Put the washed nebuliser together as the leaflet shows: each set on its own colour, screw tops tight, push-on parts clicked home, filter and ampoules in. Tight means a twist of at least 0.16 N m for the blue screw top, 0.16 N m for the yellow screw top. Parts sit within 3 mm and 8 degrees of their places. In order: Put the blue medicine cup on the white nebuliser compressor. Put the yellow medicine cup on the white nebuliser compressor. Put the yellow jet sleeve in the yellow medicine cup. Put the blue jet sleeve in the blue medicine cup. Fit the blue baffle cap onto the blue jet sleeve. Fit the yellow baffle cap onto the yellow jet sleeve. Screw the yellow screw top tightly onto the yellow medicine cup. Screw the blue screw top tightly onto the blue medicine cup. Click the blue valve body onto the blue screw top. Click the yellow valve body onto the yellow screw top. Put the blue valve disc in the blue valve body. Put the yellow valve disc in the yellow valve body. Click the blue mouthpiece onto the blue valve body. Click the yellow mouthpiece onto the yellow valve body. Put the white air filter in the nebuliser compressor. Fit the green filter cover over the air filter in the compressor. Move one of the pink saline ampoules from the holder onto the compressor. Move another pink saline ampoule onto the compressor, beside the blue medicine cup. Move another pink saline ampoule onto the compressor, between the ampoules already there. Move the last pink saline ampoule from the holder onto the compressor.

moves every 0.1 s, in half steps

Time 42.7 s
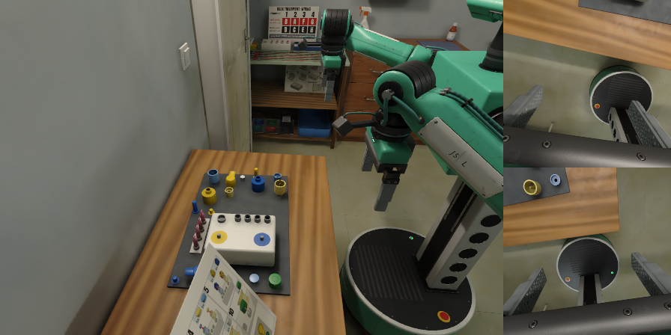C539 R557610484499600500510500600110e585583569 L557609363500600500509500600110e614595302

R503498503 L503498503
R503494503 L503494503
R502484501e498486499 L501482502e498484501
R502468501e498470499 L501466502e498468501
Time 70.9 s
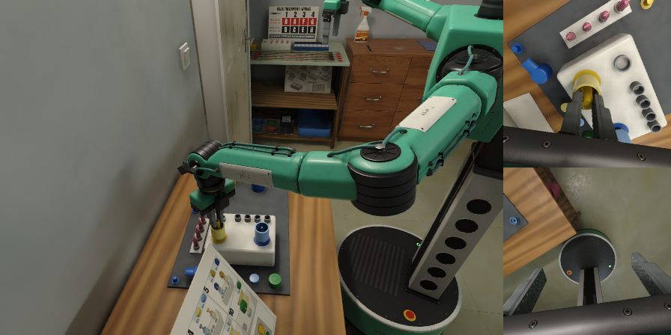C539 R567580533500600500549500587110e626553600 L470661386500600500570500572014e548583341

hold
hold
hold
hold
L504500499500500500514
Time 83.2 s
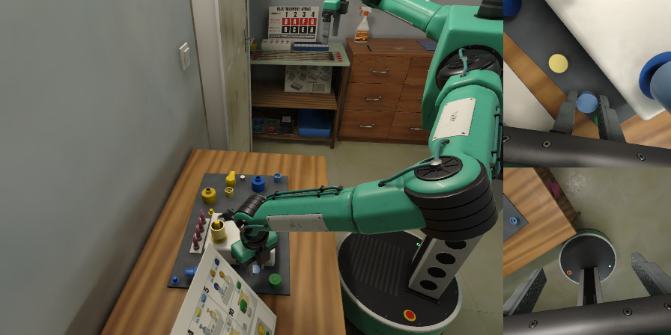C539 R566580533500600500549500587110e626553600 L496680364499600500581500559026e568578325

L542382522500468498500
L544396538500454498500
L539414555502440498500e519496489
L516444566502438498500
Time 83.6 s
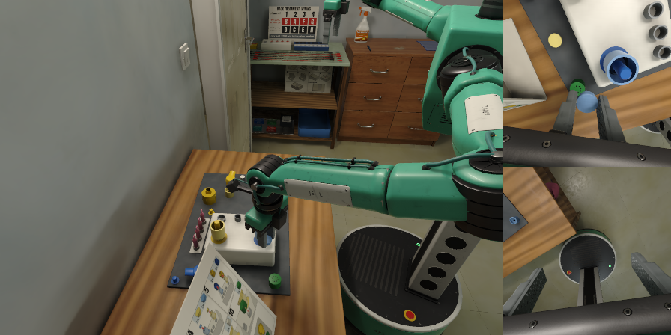C539 R567580533500600500549500587110e626553600 L504658371500600500557500582026e576573320

L494468568500442498500
L482486555500456498500
L484494539500472500500
L493498519500486502500
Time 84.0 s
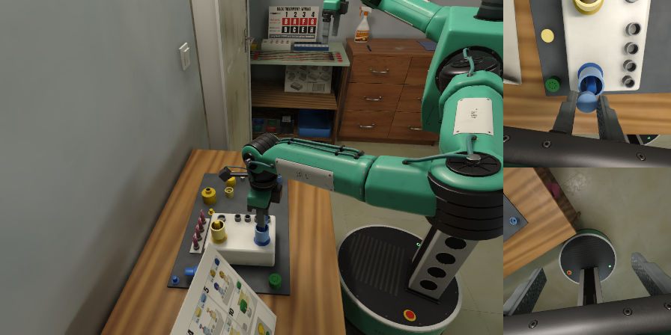C539 R566580533500600500549500587110e626553600 L501654383501600500527500596026e570576324

L501498506
hold
hold
hold
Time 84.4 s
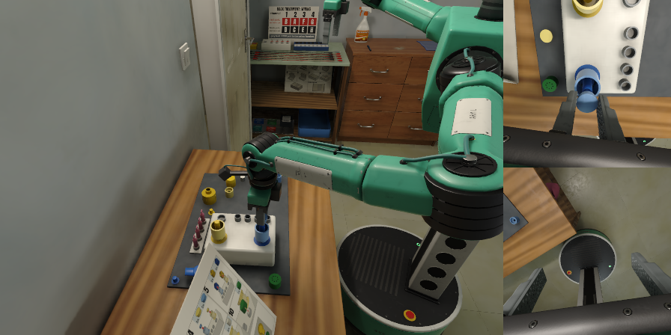C539 R567580533500600500549500587110e626553600 L501654383500600500525500597026e569577324

hold
hold
L502508502
L500518502
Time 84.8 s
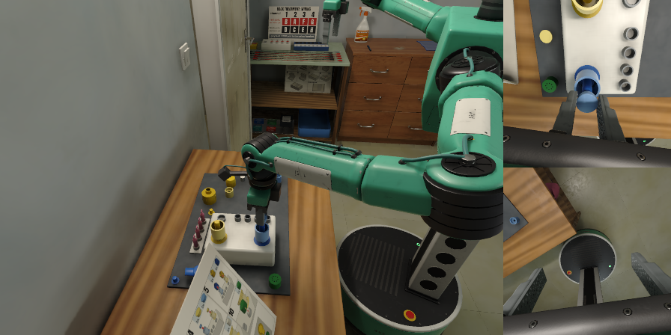C539 R567580533500600500549500587110e626553600 L501654383500600500526500597026e569577324

L500520502
L500518502
L502518502
L504514501
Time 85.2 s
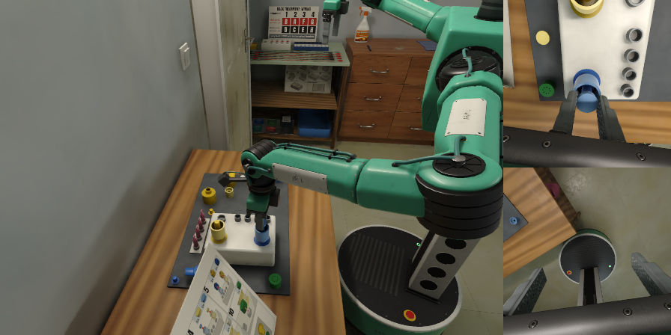C539 R567580533500600500549500587110e626553600 L501660384500600500526500597026e568578325

L504506499
L502500500502498500500
hold
L502500502500500500500
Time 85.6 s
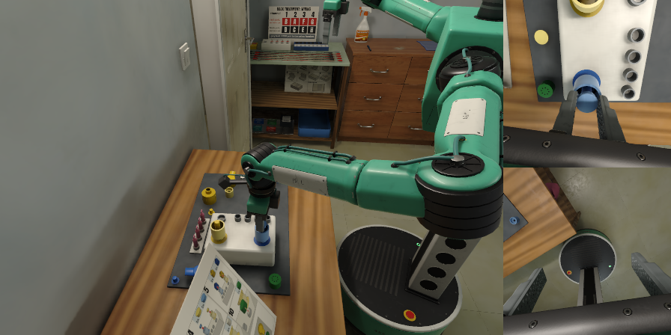C539 R567580533500600500549500587110e626553600 L501661383500600501525499597026e568578325

L502500502498500500514
L502500502500500500509
hold
L504496499
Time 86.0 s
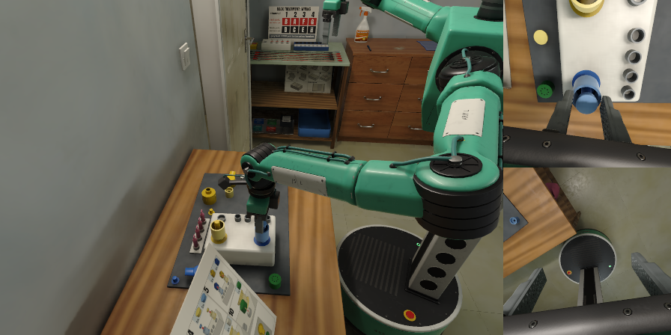C539 R566580533500600500549500587110e626553600 L501661384500600501525499597035e567578325

L504492499
L502474500
L500454500
L497442494500488500500
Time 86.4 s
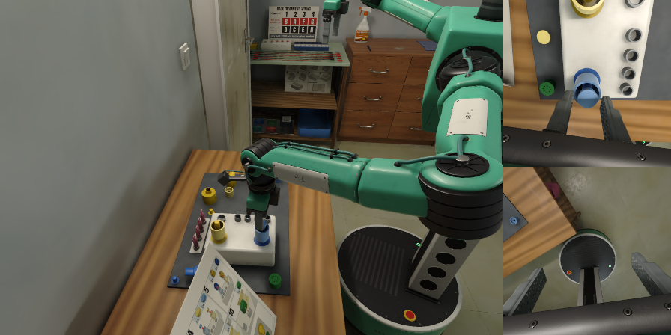C539 R567580533500600500549500587110e626553600 L500656383500600501525499597035e568577325

L492442487500474500500
L482466478500456500500
L473496472498442500500
L470522466498436498500
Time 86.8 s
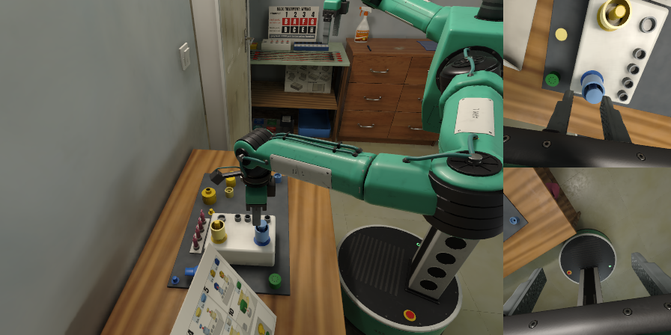C539 R567580533500600500549500587110e626553600 L497649379500600500495500600035e569576324

L470536466500434500500
L471544468500434500500
L472548466500434500500e478506512
L472552466500434502500e476508514
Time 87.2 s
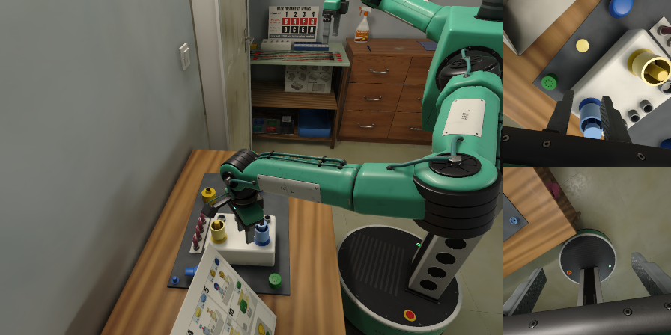C539 R567580533500600500549500587110e626553600 L490659371501600500448500585035e566578326

L473556468498436502500e474512516
L473556470498440500500e472516518
L475550471500446500500
L482538478500458502500
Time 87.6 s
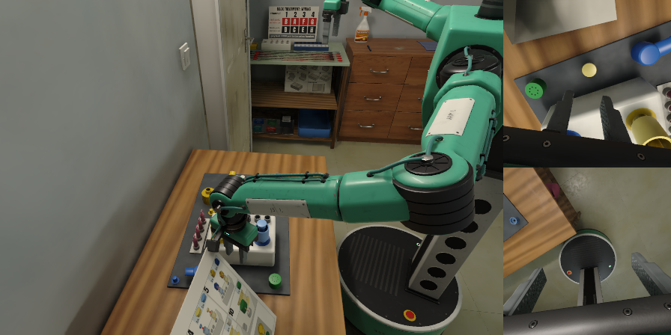C539 R566580533500600500549500587110e626553600 L483671365501600500416501554035e561580329

L492526487500472502500
L497510494500486502500
hold
hold
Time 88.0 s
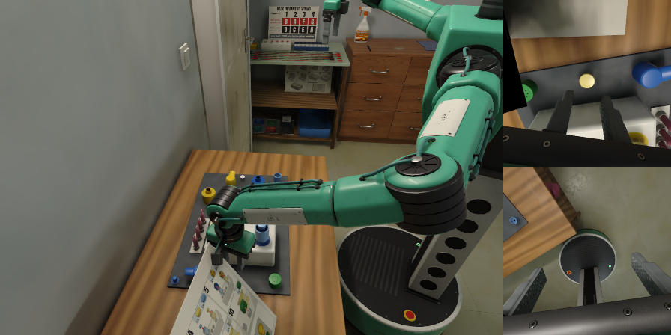C539 R567580533500600500549500587110e626553601 L482675363500600501409500542035e560581330

hold
L502528502498502500500
L502558502
L502568502
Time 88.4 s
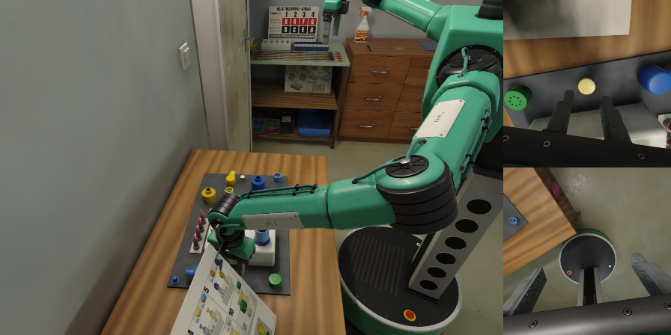C539 R567580533500600500549500587110e626553600 L482683363500600500410500543035e558584332

L502558500
L504542501
L504528499
L502518502
